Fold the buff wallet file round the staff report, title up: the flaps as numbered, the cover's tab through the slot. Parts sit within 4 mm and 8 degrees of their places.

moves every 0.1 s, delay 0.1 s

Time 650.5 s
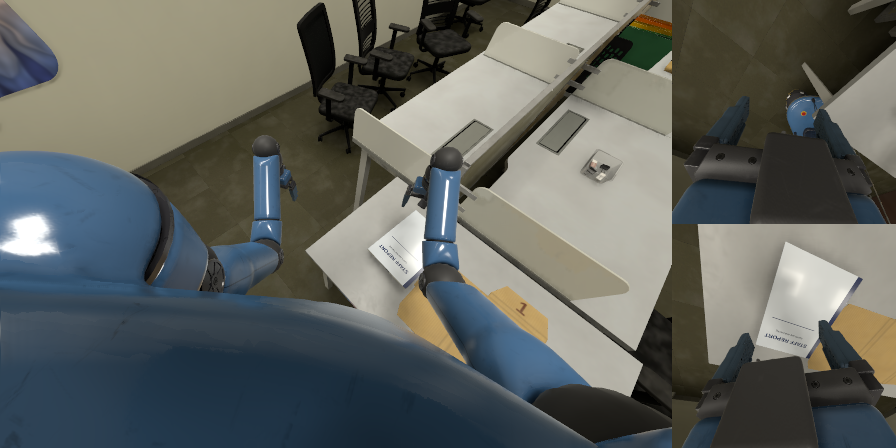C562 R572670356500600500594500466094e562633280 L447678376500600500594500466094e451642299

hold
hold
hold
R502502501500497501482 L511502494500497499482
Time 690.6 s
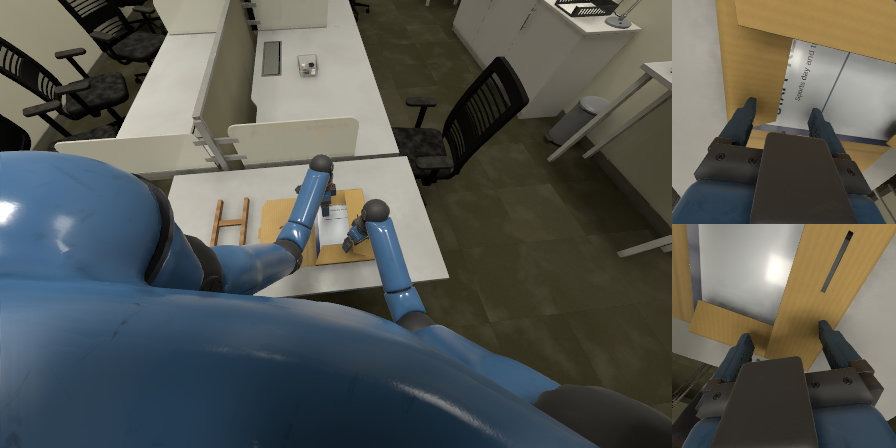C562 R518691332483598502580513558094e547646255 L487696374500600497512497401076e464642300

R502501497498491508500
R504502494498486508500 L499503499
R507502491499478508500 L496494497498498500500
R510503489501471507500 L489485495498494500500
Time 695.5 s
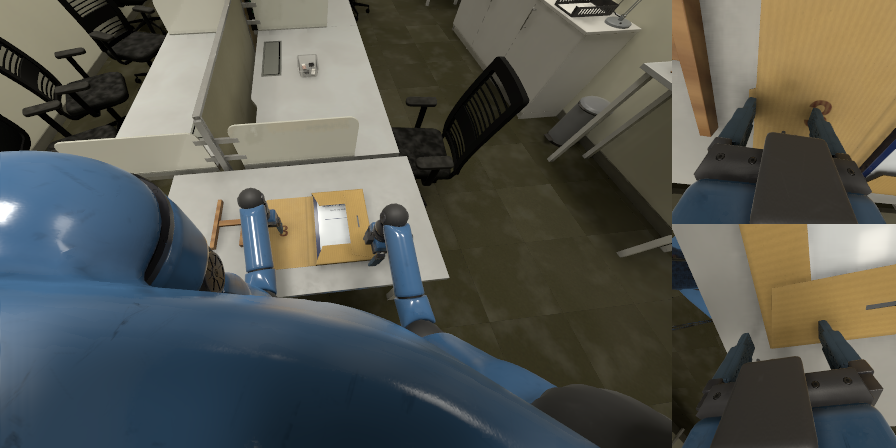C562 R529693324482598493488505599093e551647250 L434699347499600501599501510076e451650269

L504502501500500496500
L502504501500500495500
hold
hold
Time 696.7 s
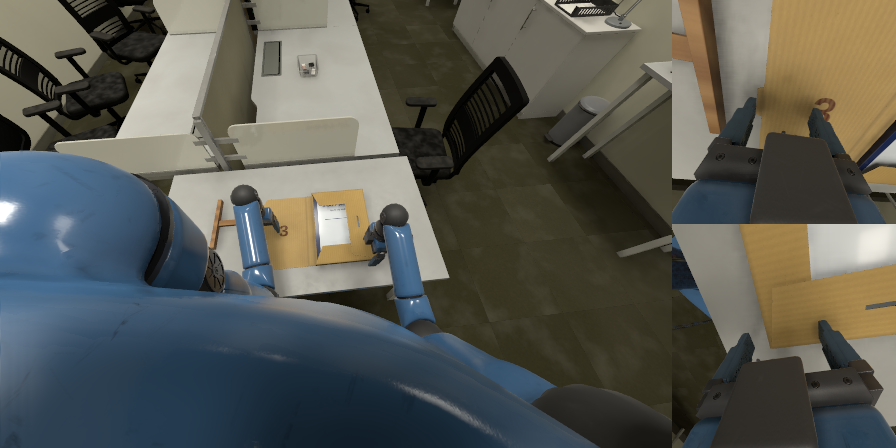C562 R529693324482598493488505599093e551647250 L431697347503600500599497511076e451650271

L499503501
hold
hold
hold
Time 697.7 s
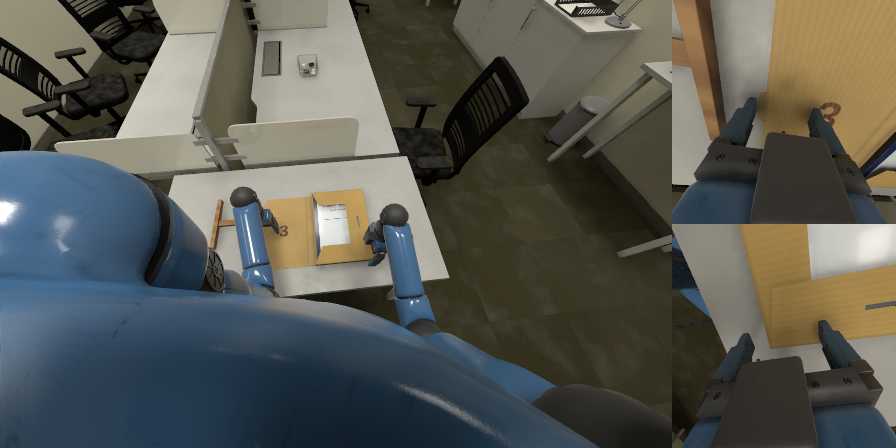C562 R529693324482598493488505599093e551647250 L430700347503600500599497510076e451650271

L508501501
L506501501
hold
hold
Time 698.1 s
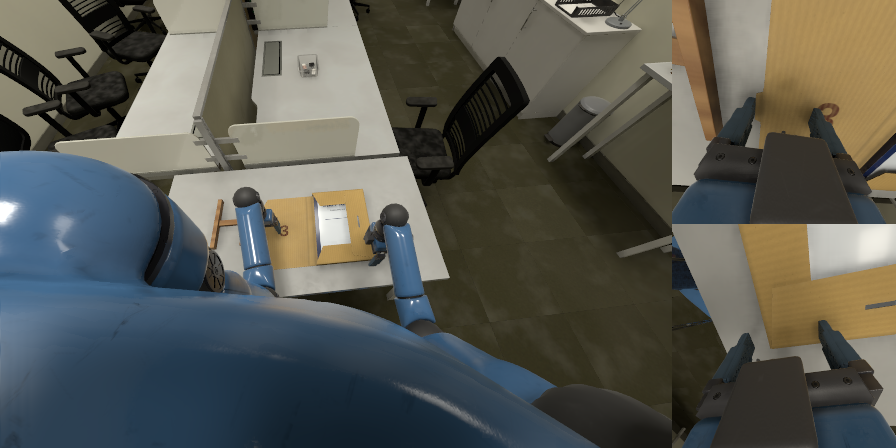C562 R530693324483598493489505599093e551647250 L432700347502600500599498510078e451650270

L506499500
L507498501500500498500
L506497500500500497500
L505497500500501496500
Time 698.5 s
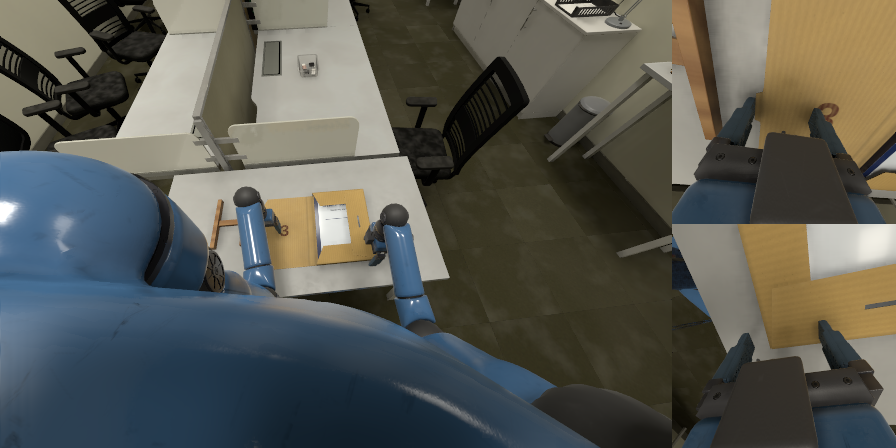C562 R530693324483598493490505599093e551647250 L432700347502600501599498510078e451650270

L505498499500503496500
L505498499501504497500
L505499499504503497500
L505500499508502498500
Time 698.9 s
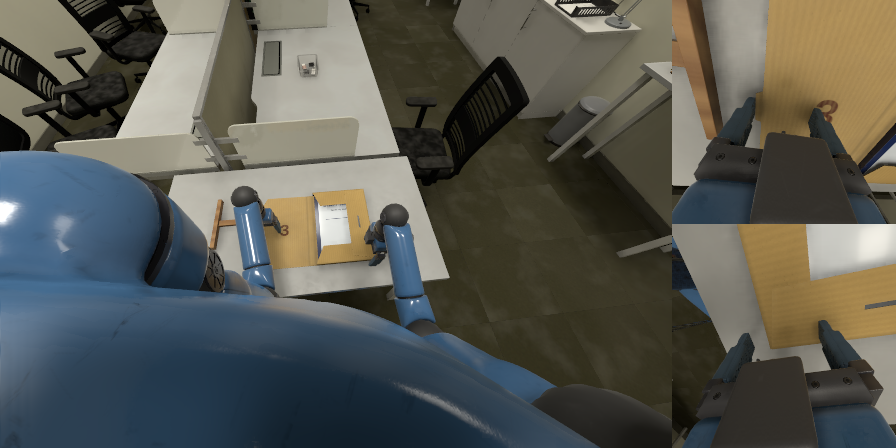C562 R530693324483598493490505599094e551647250 L432698347504600502600495507078e451650269

L504500499510501499500
L502500500510500499500
hold
L499500501502499500500
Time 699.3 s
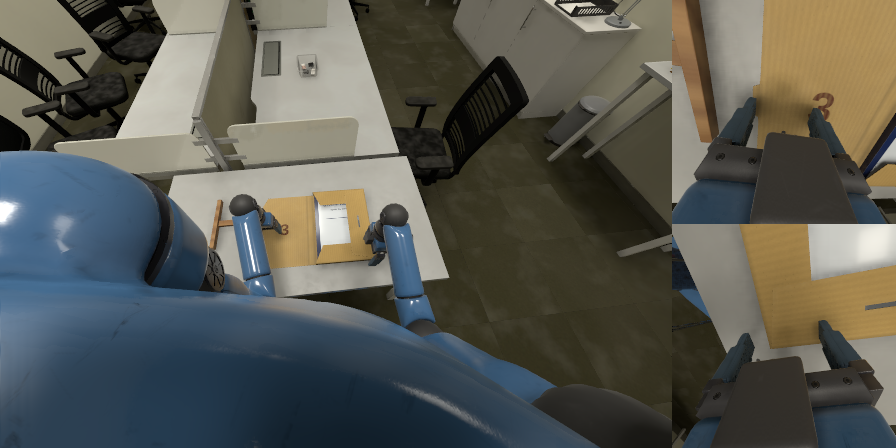C562 R529693324482598493489505599094e551647250 L433698347506599516600493505076e453650262

hold
L500500500500500500500
hold
hold
hold
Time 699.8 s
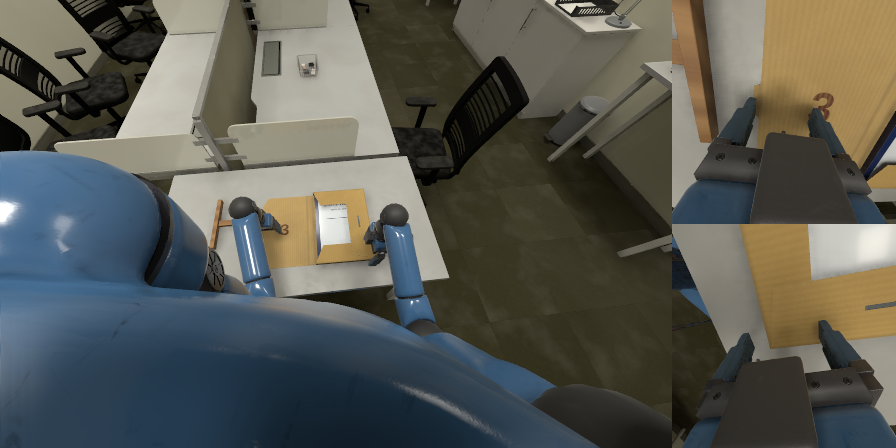C562 R530693324483598493489505599094e551647250 L433698346505598516600494506076e453650261

hold
L500501501
L499502501
L499501501
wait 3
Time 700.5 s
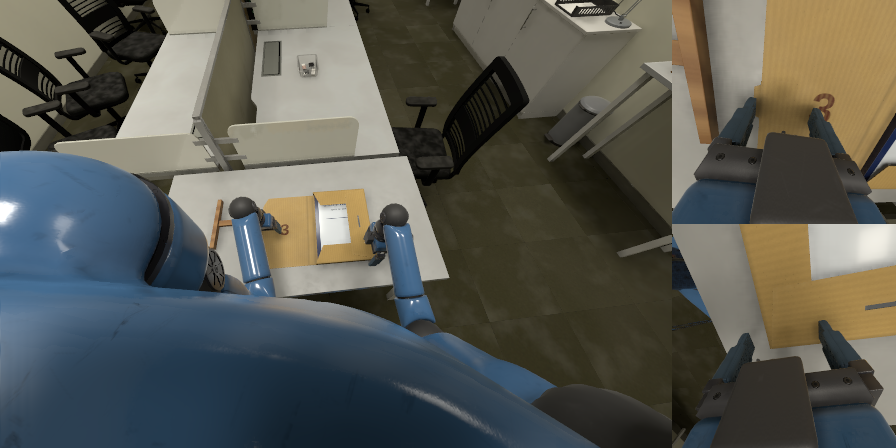C562 R530693324483598493489505599094e551647250 L433698347505599516600494506076e453650262

L497499502495500500500
L495499503491499500500
L494500504489498500500
L494502503490498500500
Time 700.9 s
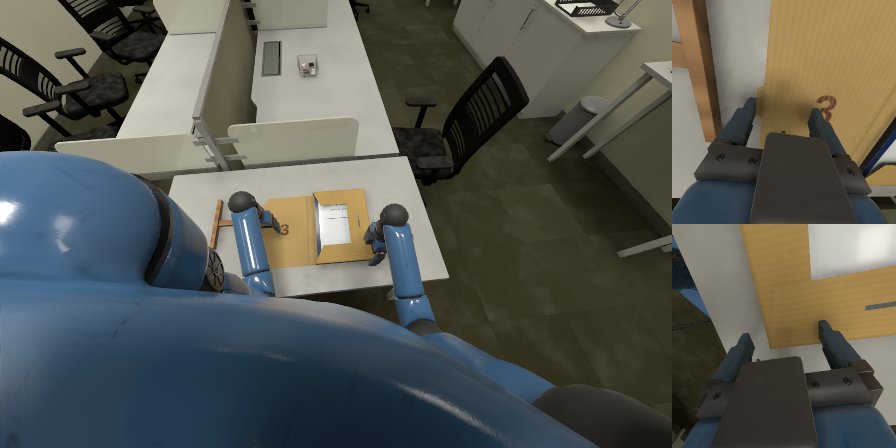C562 R530693324483598493489505599094e551647250 L431698348505600506600494508076e451650269

L497503502494499500500
L500504500
L501504500
L502504500
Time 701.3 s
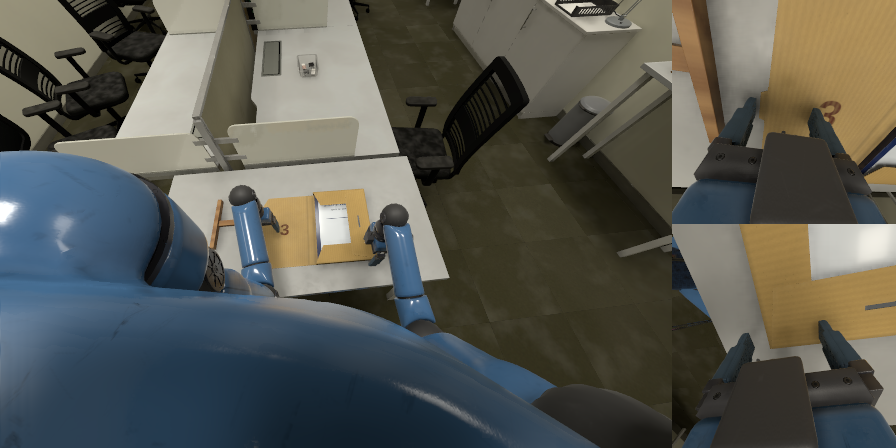C562 R530693324483598493489505599094e551647250 L430699348505600500599495509076e450650272

L506502501
L509501501
L506501501
hold
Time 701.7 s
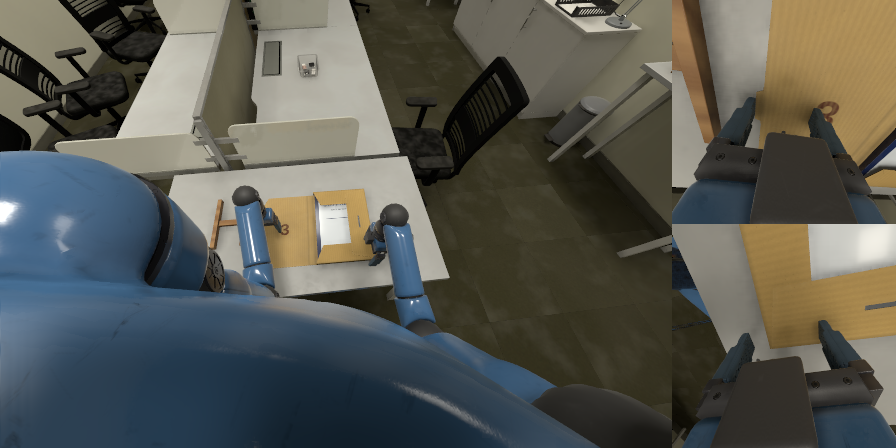C562 R530693324483598493490505599094e551647250 L432700348504600500599496509078e451650271

L505498500500503498500
L505495499502505497500
L504495499508503497500
L503497500514500499500
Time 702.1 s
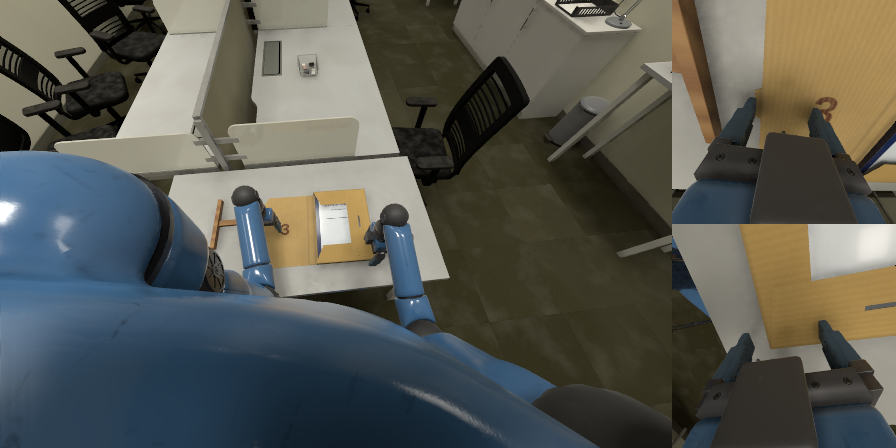C562 R530693324483598493490505599094e551647250 L433699348506600503600494505076e451650271

L501500501511498503500
L500502502504497506500
L501503502496497505500
L503502502491498503500
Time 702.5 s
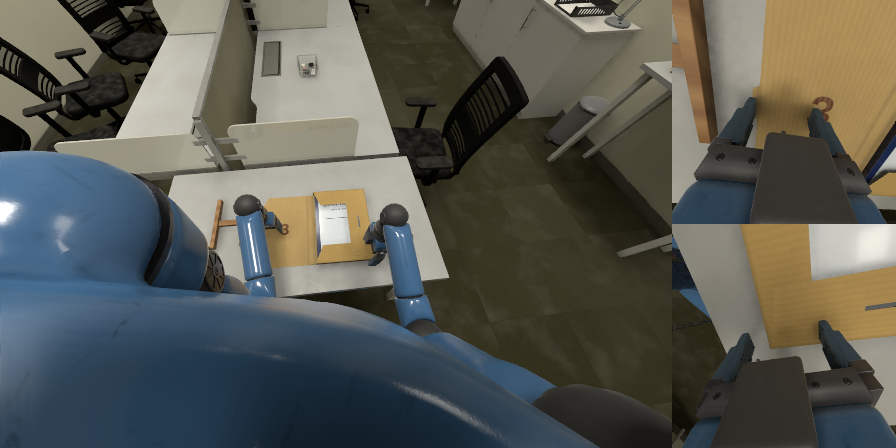C562 R530693324482598493489505599094e551647250 L433699348500599514600499508076e453650263

L504501502489499500500
L506501502491500499500
L506501502495500498500
L506501501498500497500
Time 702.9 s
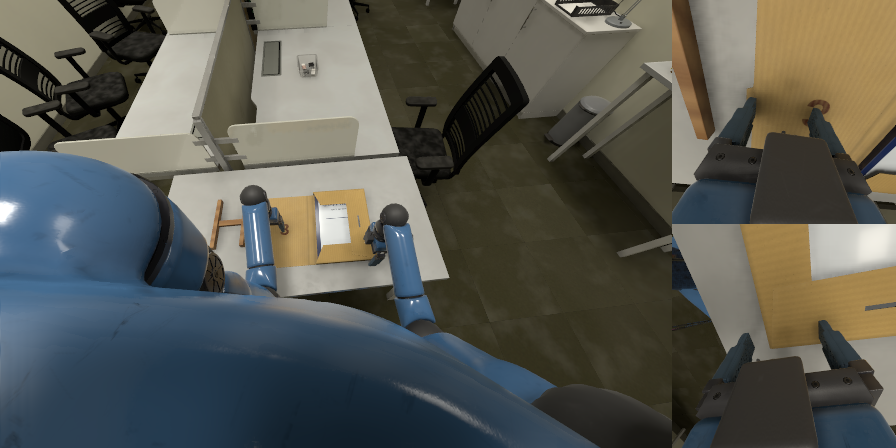C562 R530693324482598493489505599094e551647250 L436699349499600501600501509076e451650270

L504502500500500496500
L502504500500500496500
L501503501500500497500
L500502501
